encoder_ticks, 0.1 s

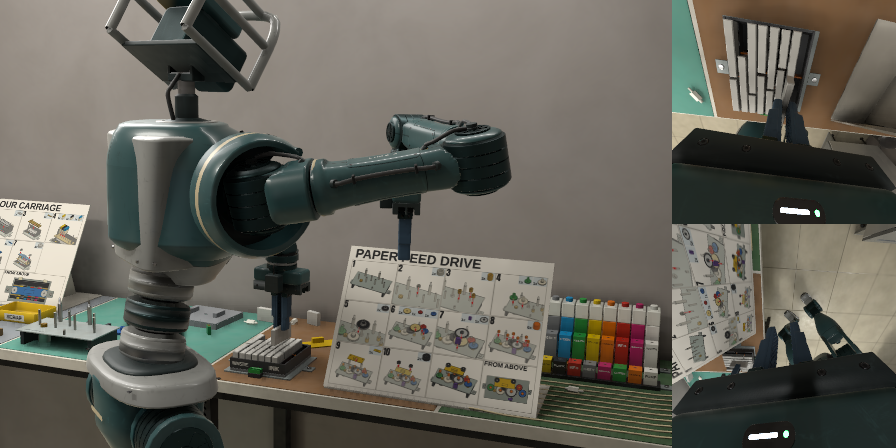R joints 104 41 -90 117 104 -93 -69, 377 -129 1115, -2 0 -100, -56 -83 1, 19. L joints 70 61 -97 129 67 -78 104, 319 225 902, 0 1 -100, 56 -83 -1, 8. Torso joints 468. Base. Camera -477 -1322 1408, 51 85 -17, 86 -51 1
3232,2510,1019,3376,3235,988,1261,19,2839,2747,950,3511,2807,1162,3232,8,468,0,0,2048

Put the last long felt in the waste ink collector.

3232,2509,1019,3377,3235,988,1262,19,2817,2694,953,3486,2784,1161,3319,0,468,0,0,2048
